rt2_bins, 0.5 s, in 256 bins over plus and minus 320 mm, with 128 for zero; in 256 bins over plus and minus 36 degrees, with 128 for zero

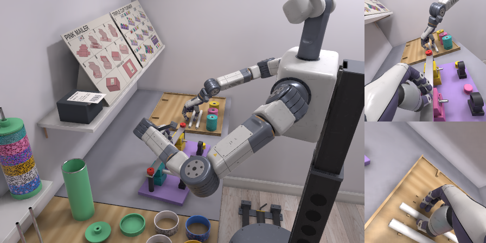R 581 -237 38, 0 0 -100, 97 26 0, 23, tips 15 28 125, 24 66 125, 6 66 125, -10 40 66, -21 39 59. L 513 152 124, -23 -30 -93, -42 89 -18, 4, tips 15 -38 124, 24 -56 126, 6 -57 125, -10 -41 66, -21 -39 59. Base. Camera 4 1099 861, 37 -78 -50, -90 -43 1

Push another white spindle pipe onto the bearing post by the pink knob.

0 128 128 123 128 128 128 200 128 129 128 128 127 128 128 127 128 128 128 128 128 128 128 128 128 128 128 128 128 197 128 127 128 128 128 128 128 128 128 128 128 128 128 128 128 128 128 128
